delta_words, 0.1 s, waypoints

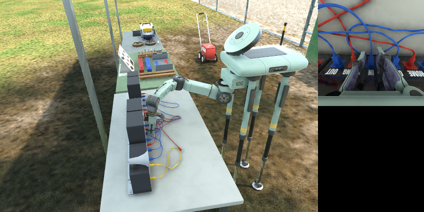R -126 925 1151, -16 99 -2, 14 0 -99, 26. Base. Camera 1808, -4 53 85, 100 7 0

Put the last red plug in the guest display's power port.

R right 14 up 19 near 3 ccw 6 B499501500
